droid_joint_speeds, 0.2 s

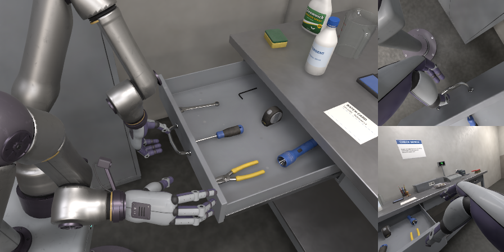R joints -62 49 138 58 -81 40, 403 70 215, 66 57 -49, 75 -57 34, 106, tips 16 -12 136, 28 115 137, 5 116 138, -18 116 134. L joints 10 16 140 104 -26 81, 321 330 93, 69 34 -64, 60 21 77, 42, tips 16 -22 137, 25 -81 138, 6 -81 137, -15 -82 134. Camera 394 -264 802, 2 67 -74, 100 -3 0

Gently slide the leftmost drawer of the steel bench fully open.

[0.00, 0.00, 0.00, 0.00, 0.00, 0.00, 0.00, 0.000, 0.000, 0.000, 0.000, 0.000, 0.000, 0.000, 0.000, 0.000, 0.000, 0.000, 0.000, -0.08, -0.41, 0.15, 0.54, -0.11, -0.52, 0.35, 0.000, 0.036, 0.000, 0.003, -0.038, 0.001, 0.000, -0.038, 0.001, -0.003, -0.038, 0.001]
